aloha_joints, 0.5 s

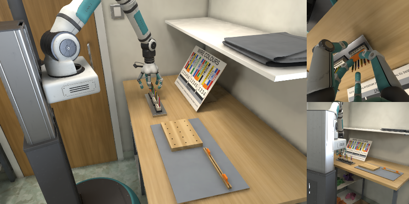R joints -22 42 109 0 29 35, 523 184 93, 0 0 -100, 97 -24 0, 94, tips 0 -54 147, 17 -6 147, 33 45 147, -32 45 146, -17 -5 147. Torso joints 774. Base. Camera 23 -912 630, 37 80 -48, 90 -44 -4
[-0.376, 0.727, 1.902, 0.001, 0.512, 0.617, 0.59, 0.000, -0.054, 0.147, 0.017, -0.006, 0.147, 0.033, 0.045, 0.147, -0.032, 0.045, 0.146, -0.017, -0.005, 0.147, 0.774, 0.000, 0.000, 0.000]

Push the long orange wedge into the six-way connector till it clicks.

[-0.381, 0.740, 1.934, -0.049, 0.415, 0.673, 0.59, 0.000, -0.053, 0.147, 0.009, -0.005, 0.143, 0.032, 0.045, 0.147, -0.032, 0.045, 0.147, -0.008, -0.005, 0.143, 0.774, 0.000, 0.000, 0.000]
